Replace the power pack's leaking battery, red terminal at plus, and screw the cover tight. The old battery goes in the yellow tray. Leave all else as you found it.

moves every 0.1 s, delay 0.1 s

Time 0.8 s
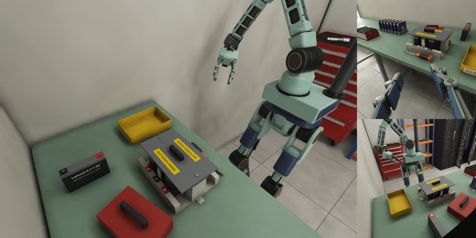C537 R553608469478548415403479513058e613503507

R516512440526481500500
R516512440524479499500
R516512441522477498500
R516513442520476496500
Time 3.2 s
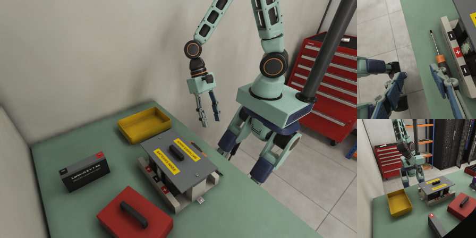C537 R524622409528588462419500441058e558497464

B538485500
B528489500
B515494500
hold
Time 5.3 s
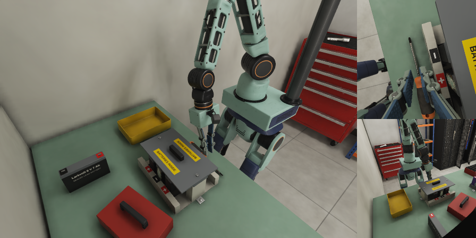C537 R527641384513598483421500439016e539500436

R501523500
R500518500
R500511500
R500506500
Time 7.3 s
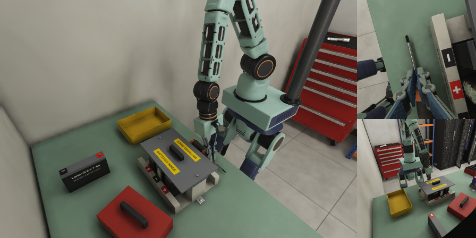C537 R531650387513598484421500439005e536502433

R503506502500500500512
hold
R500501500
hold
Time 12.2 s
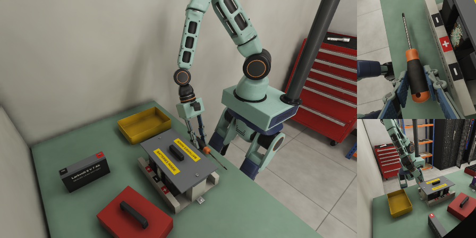C537 R519642404525590465420500440032e531504465

R489455507515500510500
R486454510521500515500
R483455512525499518500
R481454513527499519500
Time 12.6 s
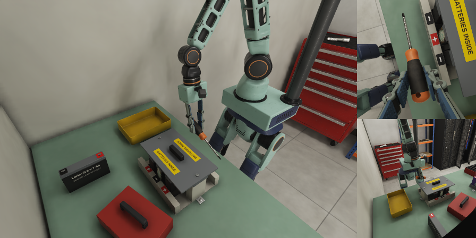C537 R514622408505600493420500440032e561491449

R481455513527500519500
R480455513527500520500
R480455512527500520500
R479456512527500520500
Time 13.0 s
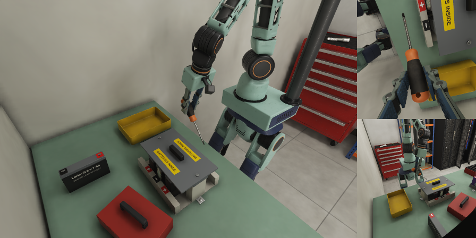C537 R506603413477592531420500440032e572489445

R478459511527500520500
R474465505525499519500e458508489
R471475496522499516500
R465490486517500512500
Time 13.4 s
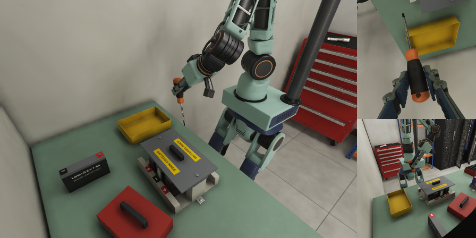C537 R496587415455566560420500440032e557492440

R462502476513500509500
R462511472508499506500
R466514472505499504500
R474514474502499502500e469525478
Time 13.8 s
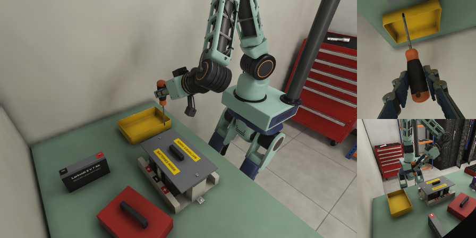C537 R481590405449553568420500440032e535504428

R482513476499499500500e478519485
R491508482496499497500
R498503487492499494500
R501501492487499491500
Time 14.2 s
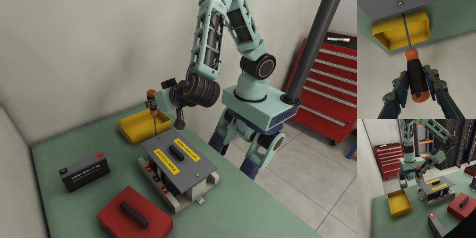C537 R476593396451559565420500440032e530509425

R501500496484500488500
R501499498481500485500
R501498499479500484500e509486537
R500498501478500484500
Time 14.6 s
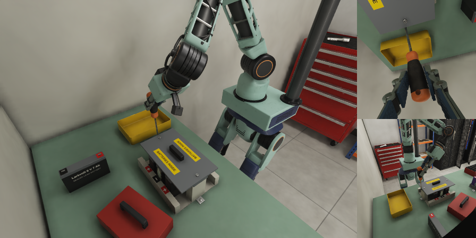C537 R476592395465581546420500439032e533503437

R499499502478501484500
R498499501478501483500
R498499501479500484500
R498499502481500486500
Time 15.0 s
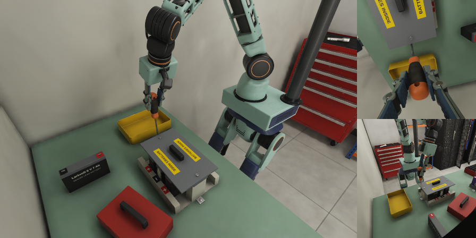C537 R476592396486597519420501440032e536500451

R499499501483500488500e494505527
R500500500487500491500
R500500500491500494500
hold
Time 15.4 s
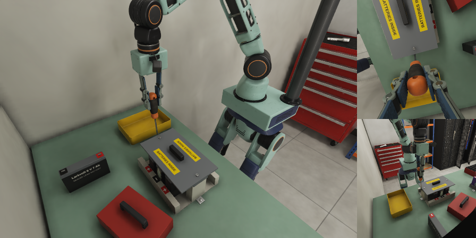C537 R475592397499600501420500439031e534502459

hold
hold
hold
R500493500
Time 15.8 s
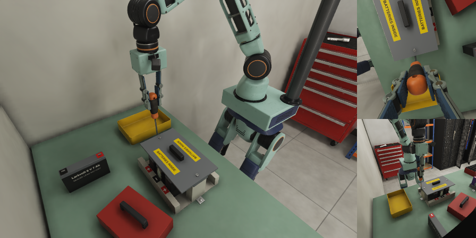C537 R475592397500600500421500439031e534502459

R500486500499502499500
R500477501499510499500
R500474501500520499500e508495496
R501478500501533500500e510494492
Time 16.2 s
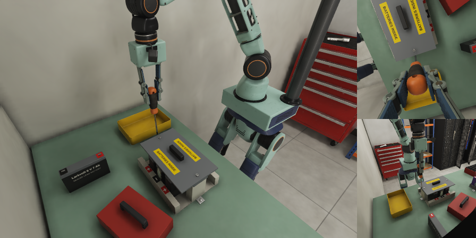C537 R475583397501600499412500452031e536500458

R503487497501545500500e512493488
R508494493501550500500e513493486
R510498491501548500500e511494487
R508499492501538500500e509496490
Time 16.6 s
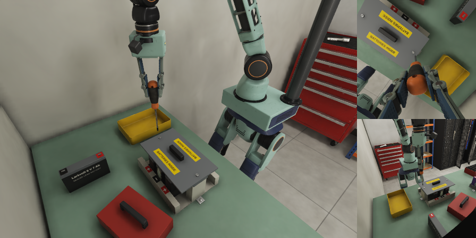C537 R478580394501600499402501519031e542497453

R505500494501526500500e506497493
R503500497500513500500e503499497
R501500499
hold
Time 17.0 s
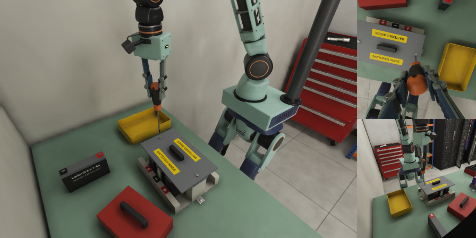C537 R479579392500600499409501542031e543497451

hold
R500502500501500501500
R500505500
R500509500
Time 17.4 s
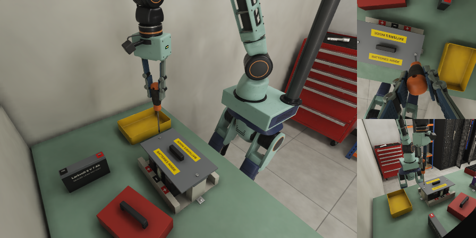C537 R479581392499600500409499542031e543497451

R500511501
R500511500
R500510500
R500509500
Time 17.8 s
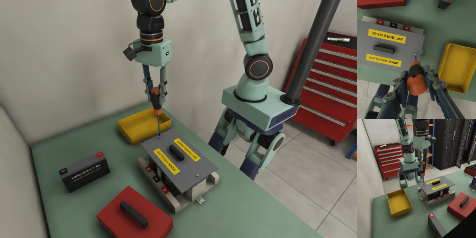C537 R479585393500600500409500542031e542497451

R499507500500496500500
R498504500500475500500e492503506
R497504500500453500500e488505511
R496504500500442500500e486507512
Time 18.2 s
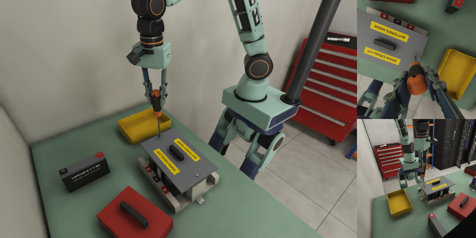C537 R479586392500600500400500508031e539498453

R496504499500439500500e485509513
R497504498500439500500e484511513
R497504498499439499500e483512514
R498503498499440499500e482512514
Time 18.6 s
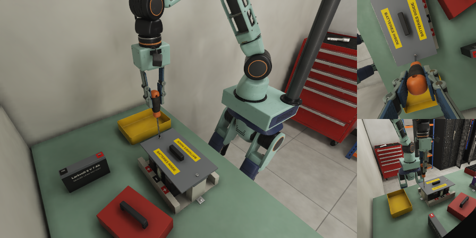C537 R478586391500600500431500428031e532503459

R499503497499439500500
R500503497499439500500e481516515
R500503497499439500500
R500503497499438499500e478520514
